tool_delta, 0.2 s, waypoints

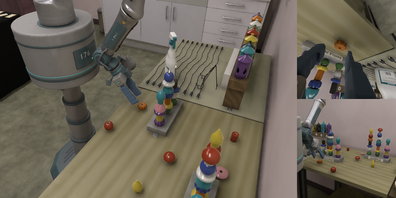R -52 663 870, 57 82 -6, 11 0 99, 58. Base. Camera 731, 0 62 78, 100 0 0

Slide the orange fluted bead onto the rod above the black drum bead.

R501499530 B500500500
